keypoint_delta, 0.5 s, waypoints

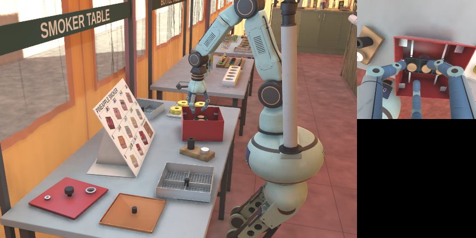R 101 631 1742, -1 100 1, 37 -1 93, 51, tips 0 -33 146, 29 17 147, -29 17 147. Base. Camera 785, 1 37 93, 100 -2 0

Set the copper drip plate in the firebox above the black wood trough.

R387505332537499499463500499t500500500i500500500m500500500
